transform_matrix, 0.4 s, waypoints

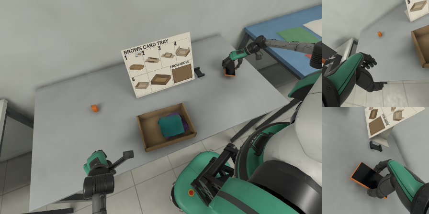R 425 -570 841, 1 1 -100, 81 58 1, 62, tips 15 10 125, 23 87 126, 7 87 125, -10 43 56, -22 42 51. L 431 377 981, -1 0 -100, -100 1 1, 60, tips 15 -9 124, 21 -84 125, 4 -84 125, -13 -85 122, -28 -87 109. Base. Camera 189 286 1601, 39 -33 -86, -69 -72 -4
right matrix: -0.582 0.813 0.010 0.425 0.813 0.582 0.006 -0.570 -0.001 0.012 -1.000 0.841; gripper: 0.062; thumb: 0.015 0.010 0.125; index: 0.023 0.087 0.126; middle: 0.007 0.087 0.125; ring: -0.010 0.043 0.056; little: -0.022 0.042 0.051
left matrix: -0.012 -1.000 -0.008 0.431 -1.000 0.012 -0.002 0.377 0.002 0.008 -1.000 0.981; gripper: 0.060; thumb: 0.015 -0.009 0.124; index: 0.021 -0.084 0.125; middle: 0.004 -0.084 0.125; ring: -0.013 -0.085 0.122; little: -0.028 -0.087 0.109
base: 0.000 0.000 0.000

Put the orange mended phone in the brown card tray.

right matrix: -0.683 0.730 0.010 0.383 0.730 0.683 0.011 -0.425 0.002 0.015 -1.000 0.864; gripper: 0.048; thumb: 0.017 0.036 0.121; index: 0.022 0.076 0.126; middle: 0.006 0.073 0.123
left matrix: -0.013 -1.000 -0.008 0.431 -1.000 0.013 -0.001 0.377 0.001 0.008 -1.000 0.981; index: 0.021 -0.085 0.125
